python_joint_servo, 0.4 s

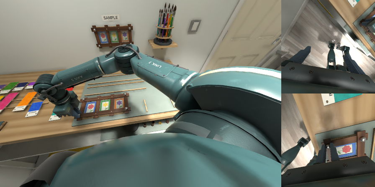R joints 88 2 -101 70 -89 79 8, 492 43 912, 0 0 -100, 86 -51 0, 14. L joints 112 65 -85 125 -67 104 -116, 331 251 1128, 0 0 -100, 0 -100 0, 110. Torso joints 421. Base. Head -40 48. Camera 90 -51 1347, 51 -43 -74, -64 -77 0
right.servo_j([1.528, 0.038, -1.766, 1.216, -1.548, 1.370, 0.140])
right.gripper.move(0.014)
left.servo_j([1.958, 1.138, -1.486, 2.190, -1.175, 1.822, -2.029])
left.gripper.move(0.110)
torso.move(0.421)
base.move(0.000, 0.000, 0.000)
head.move(-0.698, 0.836)

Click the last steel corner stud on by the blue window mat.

right.servo_j([1.532, 0.040, -1.764, 1.220, -1.546, 1.373, 0.141])
right.gripper.move(0.000)
left.servo_j([1.958, 1.138, -1.486, 2.191, -1.176, 1.822, -2.029])
head.move(-0.695, 0.835)
